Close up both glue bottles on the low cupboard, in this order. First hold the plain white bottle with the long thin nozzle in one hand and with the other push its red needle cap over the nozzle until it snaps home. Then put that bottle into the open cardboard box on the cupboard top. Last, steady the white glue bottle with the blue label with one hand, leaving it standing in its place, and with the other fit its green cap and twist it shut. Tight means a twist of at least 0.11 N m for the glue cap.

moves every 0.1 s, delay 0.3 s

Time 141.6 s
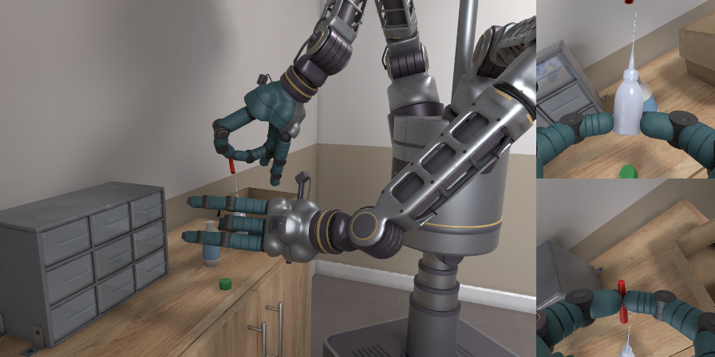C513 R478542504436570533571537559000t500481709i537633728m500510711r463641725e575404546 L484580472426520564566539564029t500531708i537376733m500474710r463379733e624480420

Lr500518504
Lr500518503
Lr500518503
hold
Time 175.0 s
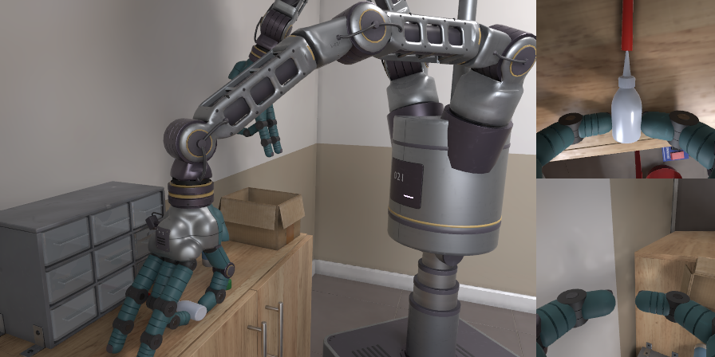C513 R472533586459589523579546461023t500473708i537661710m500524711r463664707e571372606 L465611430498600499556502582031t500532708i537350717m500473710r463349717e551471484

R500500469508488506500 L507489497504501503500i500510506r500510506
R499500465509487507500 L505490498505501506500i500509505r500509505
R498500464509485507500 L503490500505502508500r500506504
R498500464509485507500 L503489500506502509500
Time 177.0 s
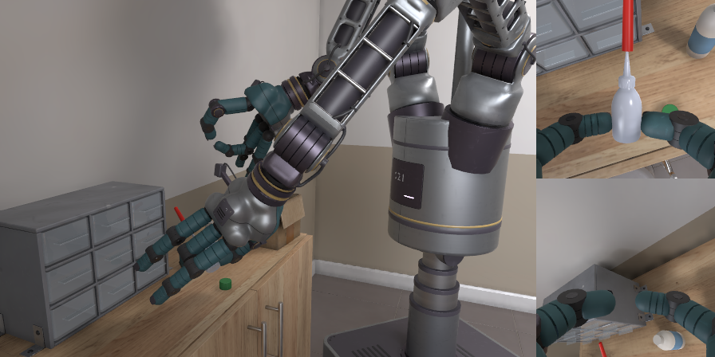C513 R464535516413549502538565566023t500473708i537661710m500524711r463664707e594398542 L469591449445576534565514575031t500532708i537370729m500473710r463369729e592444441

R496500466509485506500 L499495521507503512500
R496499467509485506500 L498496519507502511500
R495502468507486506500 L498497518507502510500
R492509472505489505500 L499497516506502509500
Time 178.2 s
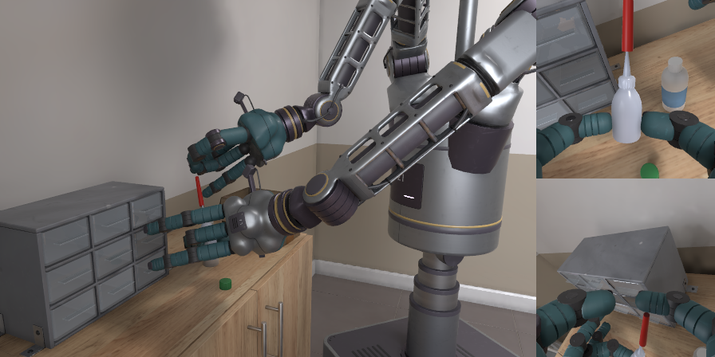C513 R456543481410534474492547588023t500473708i537661710m500524711r463664706e590419528 L466586467428544553566521572031t500532708i537370729m500473710r463369729e613473424

hold
R500498503
R499498504 L500498502
hold
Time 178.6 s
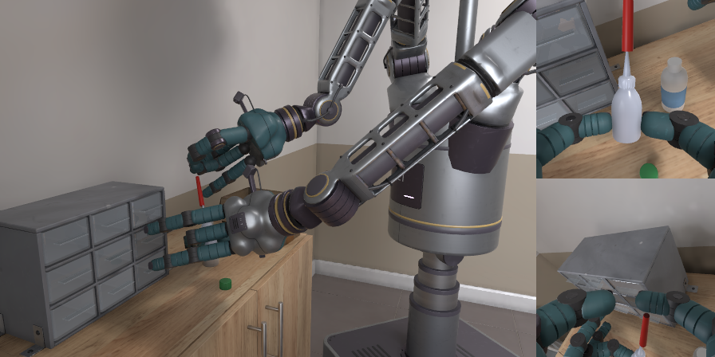C513 R456543481410534473492547588023t500473708i537661710m500524711r463664706e590418528 L466586467428544553566521572031t500532708i537370729m500473710r463369729e613474424

hold
hold
Lr500499499
Lr500501500
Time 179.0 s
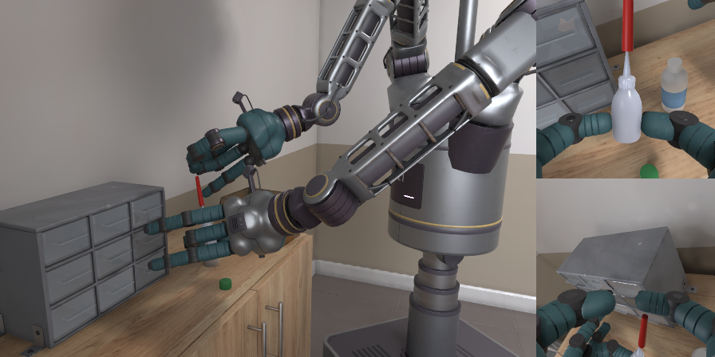C513 R456543481410534473492547588023t500473708i537661710m500524711r463664706e589418529 L466586468428544553566521572031t500532708i537370729m500473710r463369729e613474424

Lr500505502
hold
Lr500505502
Lr500505502
Lr500505502
Lr500505502
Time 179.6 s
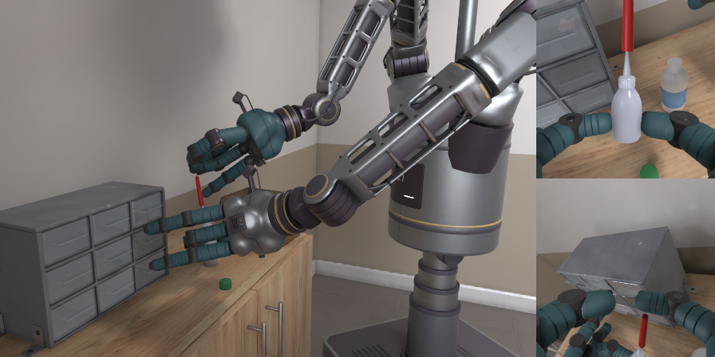C513 R456543481410534473492547588023t500473708i537661710m500524711r463664706e589418529 L466586468428544553566521572031t500532708i537370729m500473710r463373731e613474424

Lr500505502
Lr500505502
hold
hold
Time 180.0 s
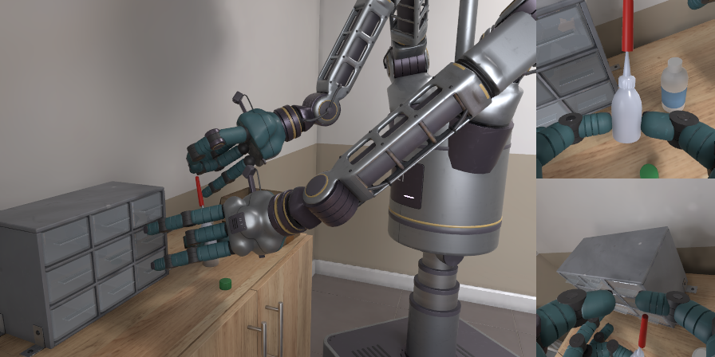C513 R456543481410534473492547588023t500473708i537661710m500524711r463664706e589418529 L466586468428544553566521572031t500532708i537370729m500473710r463378733e613474424

Lr500498499
Lr500505502
hold
Lr500505502
Lr500505502
Lr500505502
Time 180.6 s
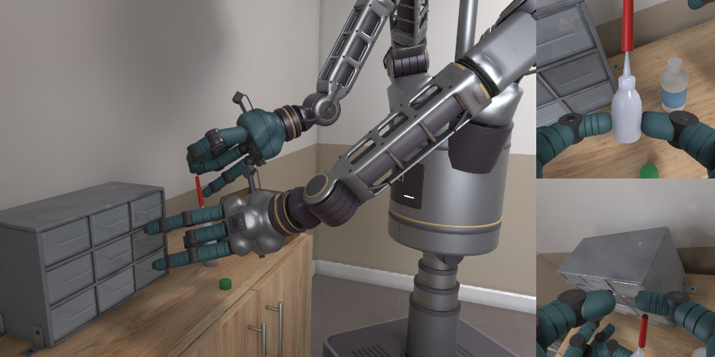C513 R456543481410534473492547588023t500473708i537661710m500524711r463664706e589418529 L466586468428544553566521572031t500532708i537370729m500473710r463382734e613474424

hold
Lr500505502
Lr500505501
Lr500505501
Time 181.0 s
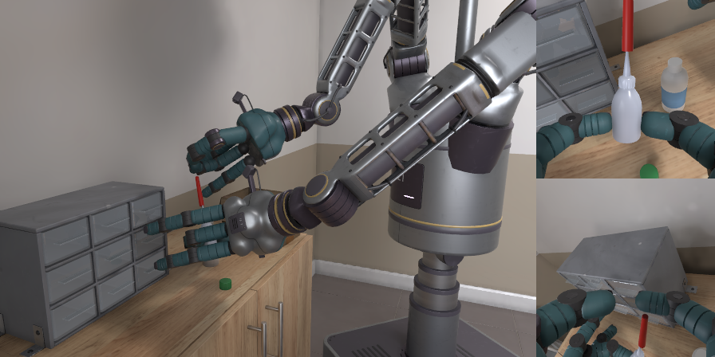C513 R456543481410534473492547588023t500473708i537661710m500524711r463664706e589418529 L466586468428544553566521572031t500532708i537370729m500473710r463389737e613474424

hold
hold
Lr500498499
Lr500505501
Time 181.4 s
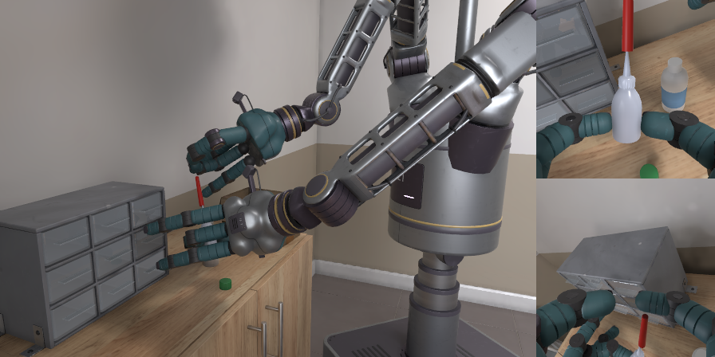C513 R456543481410534473492547588023t500473708i537661710m500524711r463664706e589418529 L466586468428544553566521572031t500532708i537370729m500473710r463395739e613474424

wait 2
Lr500505501
Lr500505501
Lr500505501
Lr500505501
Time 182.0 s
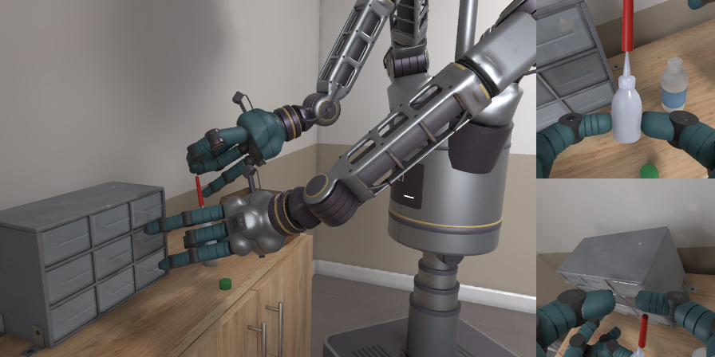C513 R456543481410534473492547588023t500473708i537661710m500524711r463664706e589418529 L466586468428544553566521572031t500532708i537370729m500473710r463400740e613474424

Lr500505501
Lr500505501
hold
hold
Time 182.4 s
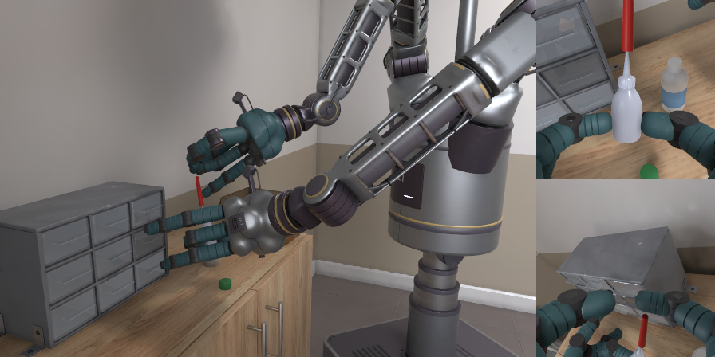C513 R456543481410534473492547588023t500473708i537661710m500524711r463664706e589418529 L466586468428544553566521572031t500532708i537370729m500473710r463406741e613474424

Lr500498499
Lr500505501
hold
Lr500505501
Lr500505501
Lr500505501
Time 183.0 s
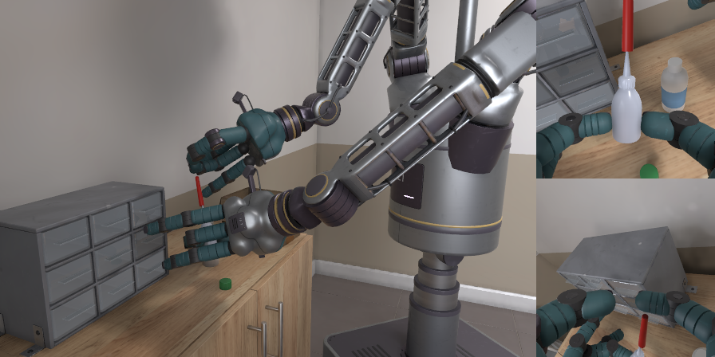C513 R456543481410534473492547588023t500473708i537661710m500524711r463664706e589418529 L466586468428544553566521572031t500532708i537370729m500473710r463410741e613474424

Lr500505501
Lr500505501
Lt500496495r500505501
hold
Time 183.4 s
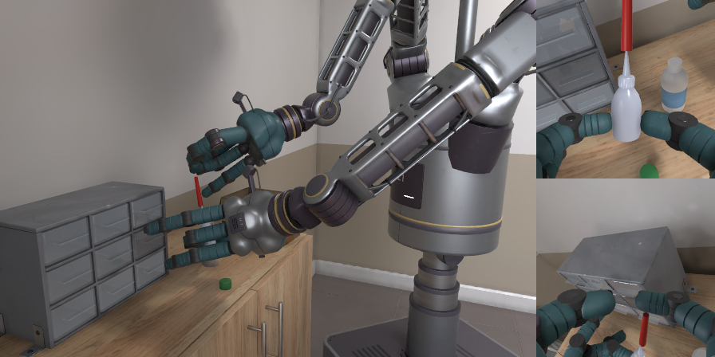C513 R456543481410534473492547588023t500473708i537661710m500524711r463664706e589418529 L466586468428544553566521572031t500532711i537370729m500473710r463417743e613474424

hold
R500504506501500500500
R498510510502500501500
R497515512502499501500
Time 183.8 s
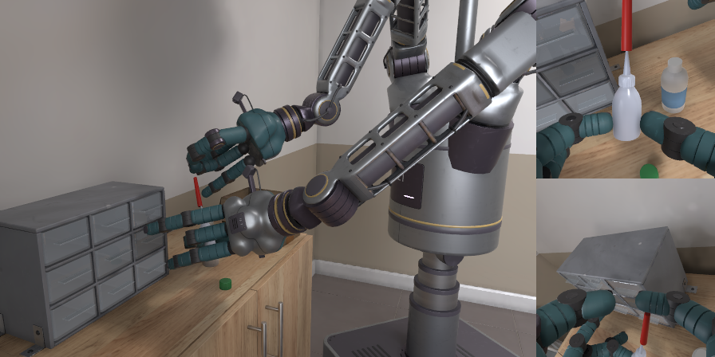C513 R456543481410534473492547588023t500473708i537661710m500524711r463664706e589418529 L466586468428544553566521572030t500532708i537370729m500473710r463422744e613474424

R498517510502499501500
R500516504
R503514498e500518491
R504512495e502516491
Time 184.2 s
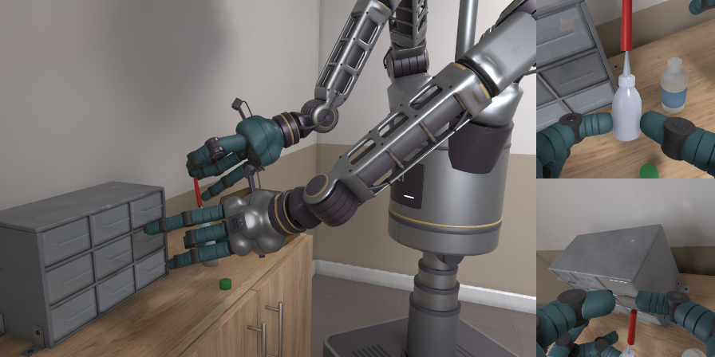C513 R455548485410535474491545589023t500473708i537661710m500524711r463664706e588421528 L466586468428544553566521572030t500532708i537370729m500473710r463422744e613474424

R504509496e501513493
R502504499e499508496
R501500501e498504499
Re498502500
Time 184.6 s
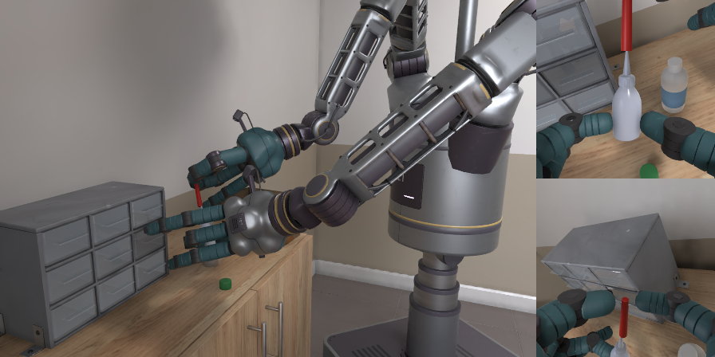C513 R455555483410534474491544589023t500473708i537661710m500524711r463664706e587427525 L466586468428544553566521572030t500532708i537370729m500473710r463422744e613474424

hold
hold
hold
Rt500505500i500504497m500495500
hold
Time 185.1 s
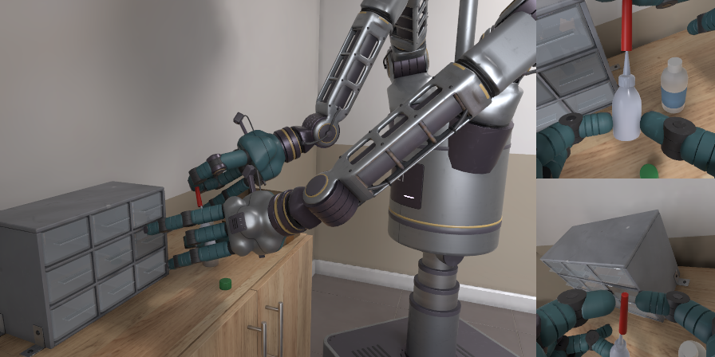C513 R456556483410534474491544589023t500473708i537661710m500524711r463664706e587429524 L466586468428544553566521572030t500532708i537370729m500473710r463422744e613474424

Rm500495500
Rt500504500m500495500
Rt500503500m500495500
Rt500503500m500495500
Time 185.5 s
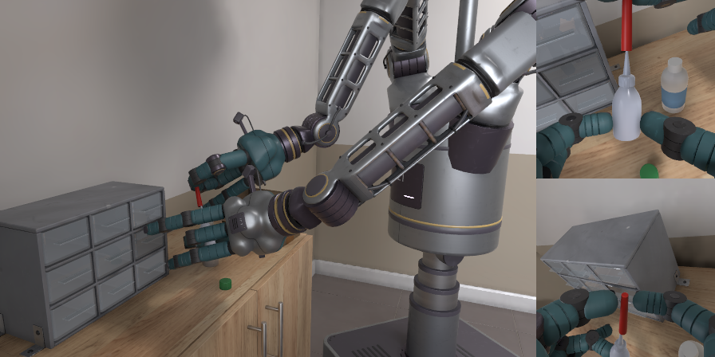C513 R456556483410534474491544589015t500477708i537663707m500520711r463664706e587429524 L466586468428544553566521572030t500532708i537370729m500473710r463422744e613474424

Rt500504500m500495500
Rt500504500m500495500
Rt500500499i500499501m500498499r500499501
Rt500501498i500492506m500496497r500495504
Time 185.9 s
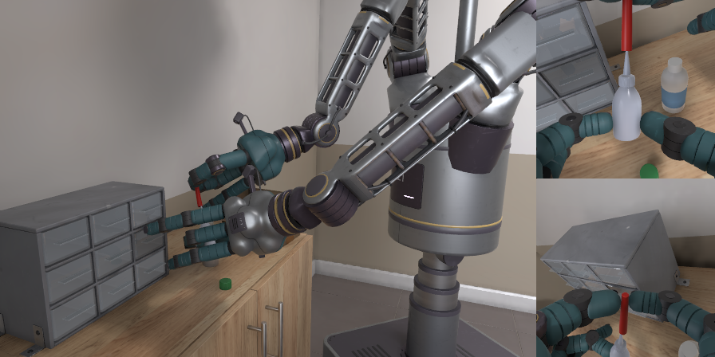C513 R456556483410534474491544589007t500480708i537664707m500515711r463664706e587429524 L466586468428544553566521572030t500532708i537370729m500473710r463422744e613474424

Ri500490508m500496496r500490509
Rt500504498i500490508m500495497r500489509
Ri500490508r500490508
Ri500490507r500490508
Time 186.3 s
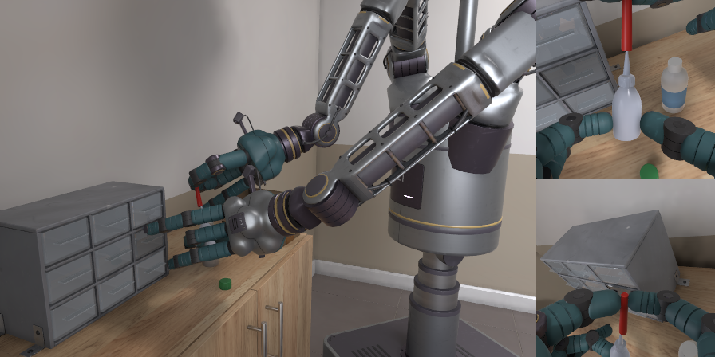C513 R456556483410534474491544589005t500480708i537660710m500513711r463661709e587429524 L466586468428544553566521572030t500532708i537370729m500473710r463422744e613474424

Rt500503499i500489507r500490507
Ri500489507 Lr500498499
Ri500489507 Lr500505500
Ri500489506r500496502
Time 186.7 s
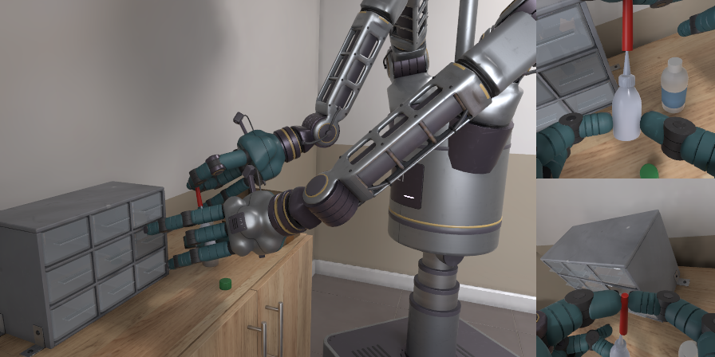C513 R456556483410534474491544589004t500481707i537647720m500513710r463649719e587429524 L466586468428544553566521572030t500532708i537370729m500473710r463422744e613474424

Ri500491505r500495503
Lr500505500
Rr500495503 Lr500505500
Lr500505500
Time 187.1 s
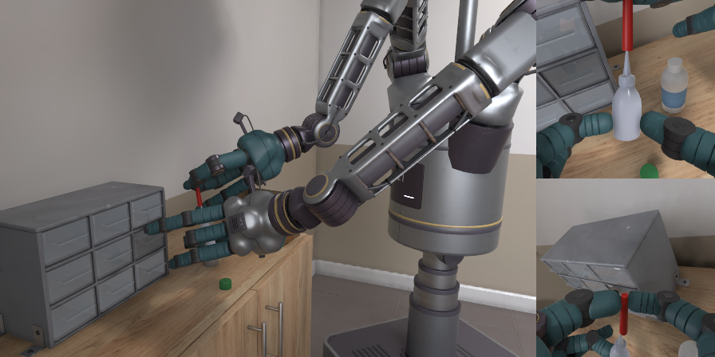C513 R456556483410534474491544589004t500481708i537634727m500513710r463641724e587429524 L466586468428544553566521572030t500532708i537370729m500473710r463426744e613474424

Lr500505500
Lr500505500
Rr500498501
hold
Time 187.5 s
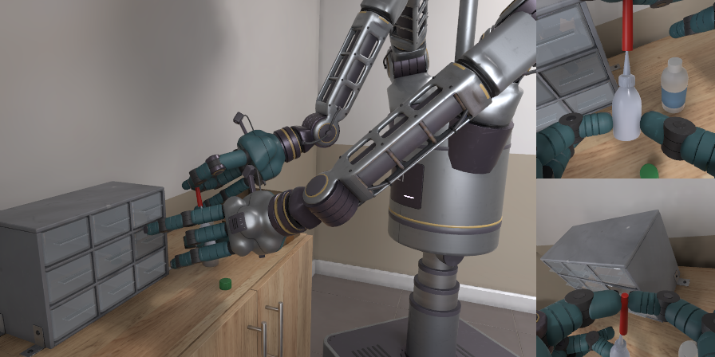C513 R456556483410534474491544589004t500481708i537630729m500513710r463636727e587429524 L466586468428544553566521572030t500532708i537370729m500473710r463431744e613474424

hold
Lr500505500
Rr500498500
Lr500505500
Rr500498501 Lr500505500
Rr500498501 Lr500505500
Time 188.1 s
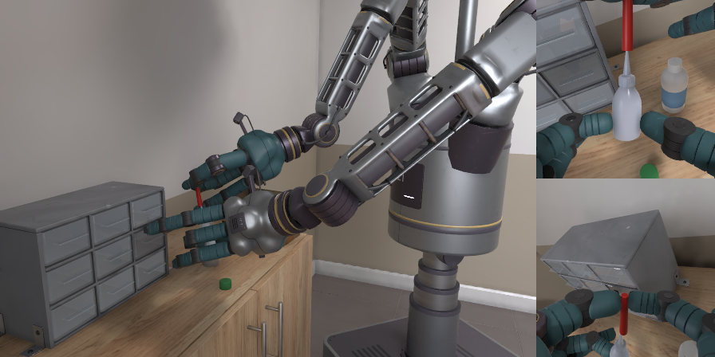C513 R456556483410534474491544589004t500481708i537630730m500513710r463634728e587429524 L466586468428544553566521572030t500532708i537370729m500473710r463435744e613474424

Lr500505500
Lr500505500
Lr500505500
hold
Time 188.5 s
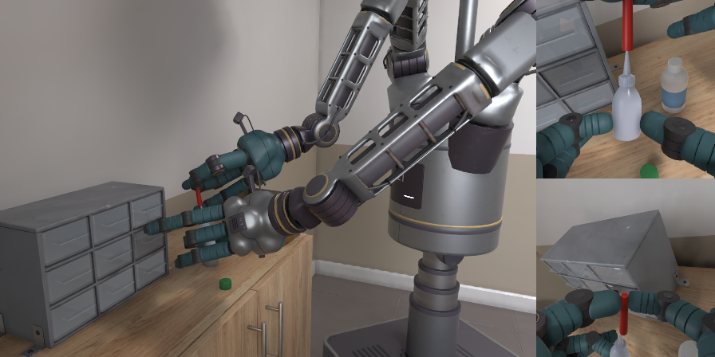C513 R456556483410534474491544589004t500481708i537630730m500513710r463632729e587429524 L466586468428544553566521572030t500532708i537370729m500473710r463442744e613474424

hold
Lr500505500
hold
Lr500505500
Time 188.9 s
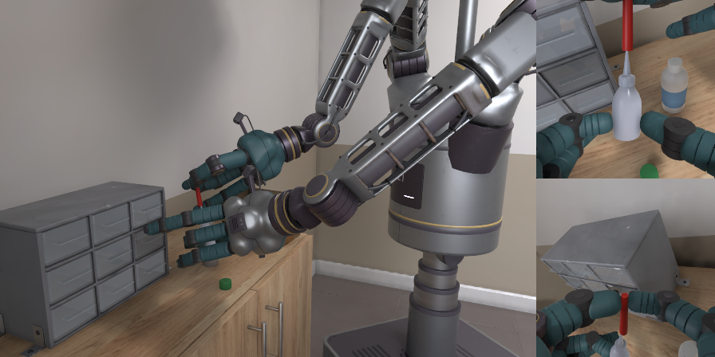C513 R456556483410534474491544589004t500481708i537630730m500513710r463630730e587429524 L466586468428544553566521572030t500532708i537370729m500473710r463447744e613474424

Lr500505499
Lr500505499
Lr500505499
Lr500505499
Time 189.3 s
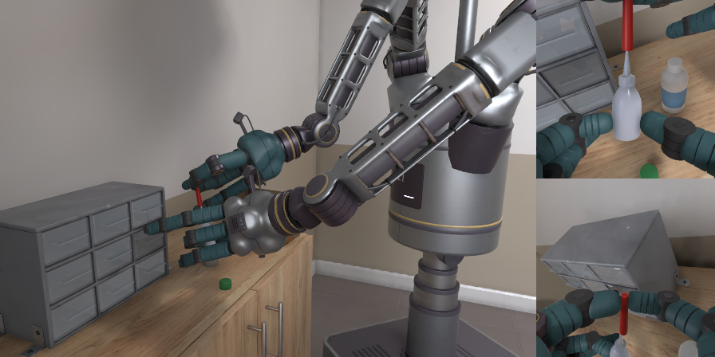C513 R456556483410534474491544589004t500481708i537630730m500513710r463630730e587429524 L466586468428544553566521572030t500532708i537370729m500473710r463452744e613474424

Lr500505499
hold
hold
Lr500505499
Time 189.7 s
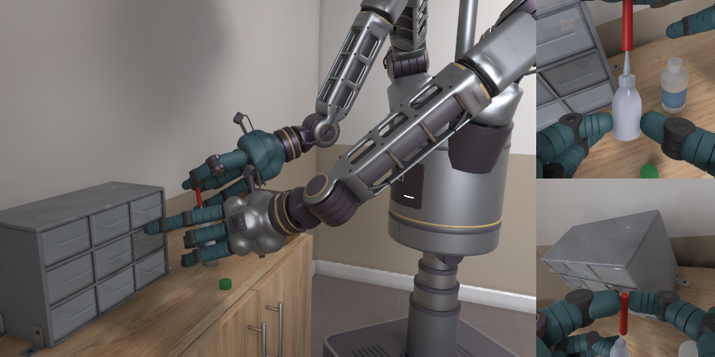C513 R456556483410534474491544589004t500481708i537630730m500513710r463630730e587429524 L466586468428544553566521572030t500532708i537370729m500473710r463458742e613474424

hold
Lr500505499
Lr500505499
Lr500505499
Lr500505499
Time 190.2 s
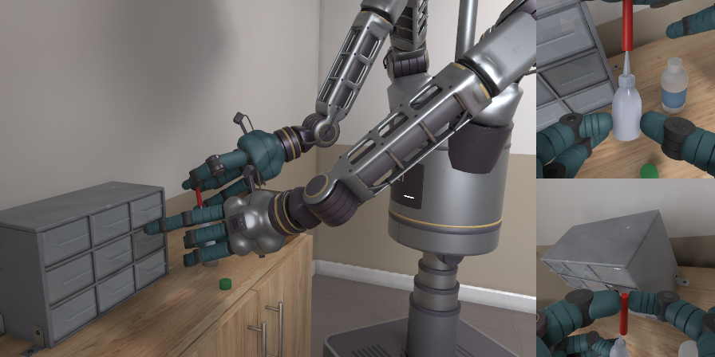C513 R456556483410534474491544589004t500481708i537630730m500513710r463630730e587429524 L466586468428544553566521572030t500532708i537370729m500473710r463463741e613474424

Lr500505499
hold
hold
Lr500505499
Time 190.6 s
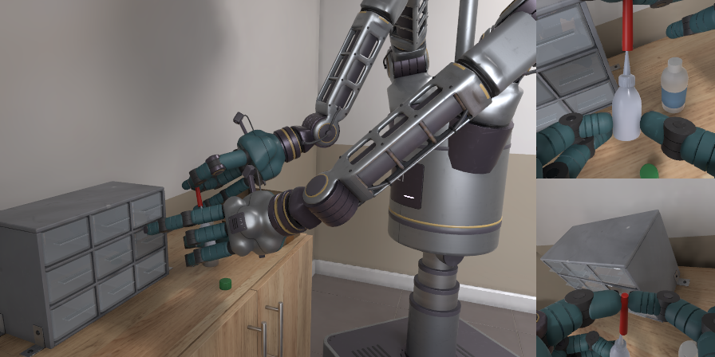C513 R456556483410534474491544589004t500481708i537630730m500513710r463630730e587429524 L466586468428544553566521572030t500532708i537370729m500473710r463469740e613474424

hold
Lr500505499
Lr500505499
Lr500505499
Lr500505499
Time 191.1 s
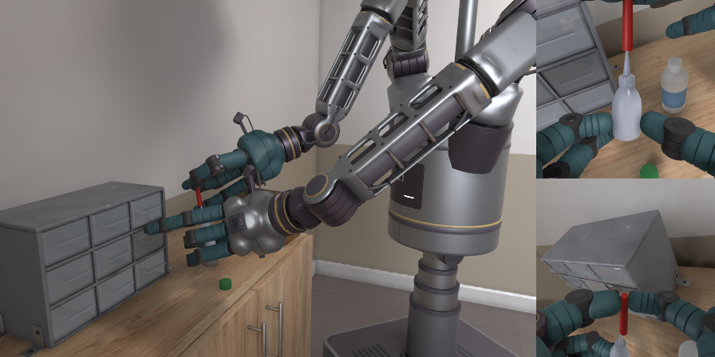C513 R456556483410534474491544589004t500481708i537630730m500513710r463630730e587429524 L466586468428544553566521572030t500532708i537370729m500473710r463474739e613474424

Lr500505499
hold
hold
Lr500505498
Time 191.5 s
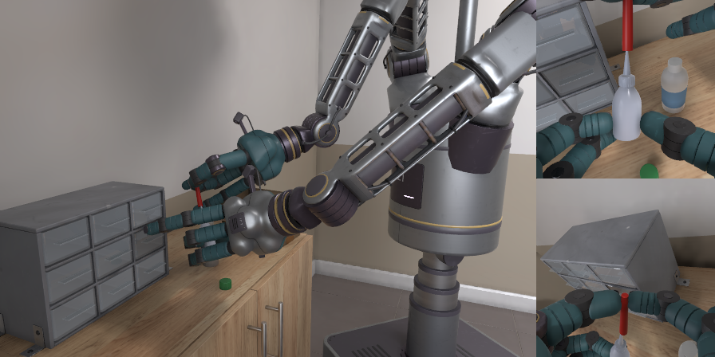C513 R456556483410534474491544589004t500481708i537630730m500513710r463630730e587429524 L466586468428544553566521572030t500532708i537370729m500473710r463479738e613474424

hold
Lr500504498
Lr500504498
Lr500504498
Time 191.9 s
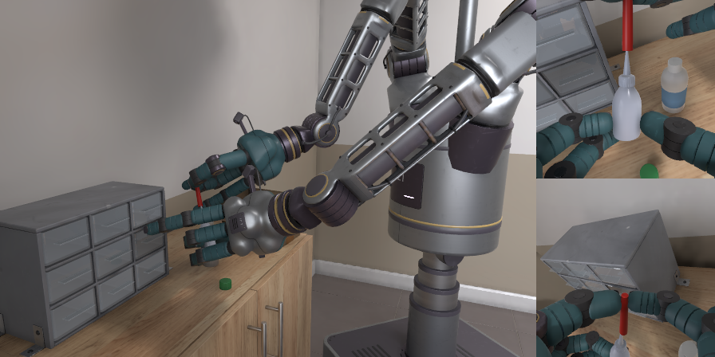C513 R456556483410534474491544589004t500481708i537630730m500513710r463630730e587429524 L466586468428544553566521572030t500532708i537370729m500473710r463484737e613474424

Lr500504498
Lr500504498
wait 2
Lr500504498
Lr500504498
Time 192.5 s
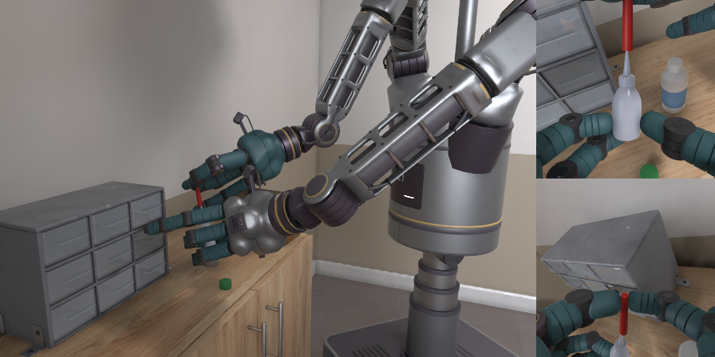C513 R456556483410534474491544589004t500481708i537630730m500513710r463630730e587429524 L466586468428544553566521572030t500532708i537370729m500473710r463492733e613474424

Lr500504498
Lr500504498
Lr500504498
Lr500504498
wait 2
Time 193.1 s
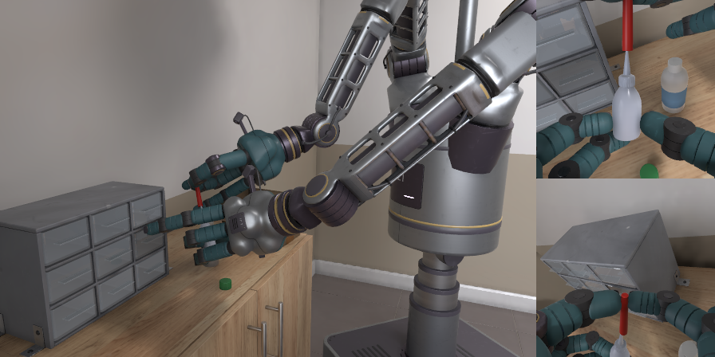C513 R456556483410534474491544589004t500481708i537630730m500513710r463630730e587429524 L466586468428544553566521572030t500532708i537370729m500473710r463497730e613474424

hold
Lr500502499
hold
hold
Lr500501499
hold
Lr500501499
hold
hold
hold
Lr500501499
hold
hold
Lr500501499
hold
Lr500501499
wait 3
Lr500501499
hold
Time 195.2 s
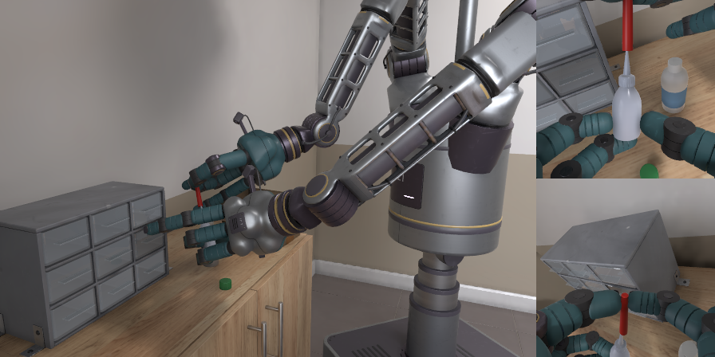C513 R456556483410534474491544589004t500481708i537630730m500513710r463630730e587429524 L466586468428544553566521572030t500532708i537370729m500473710r463505724e613474424

hold
Lr500501499
hold
Lr500501499
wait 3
Lr500504498
hold
Lr500504498
Lr500504498
Lr500504498
Lr500503498
Lr500502498
hold
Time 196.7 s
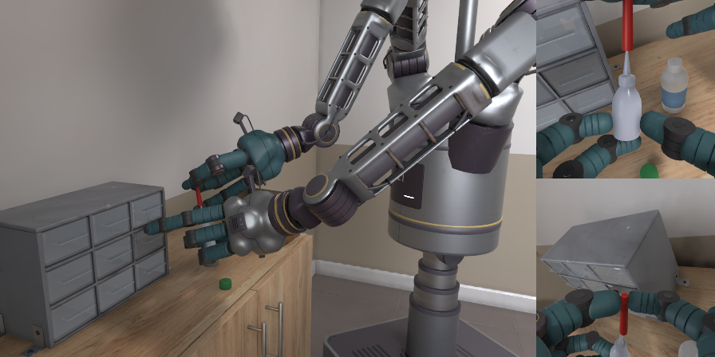C513 R456556483410534474491544589004t500481708i537630730m500513710r463630730e587429524 L466586468428544553566521572030t500532708i537370729m500473710r463510722e613474424

hold
R501497501
R502497500
R502497499
R502498500
R501500500
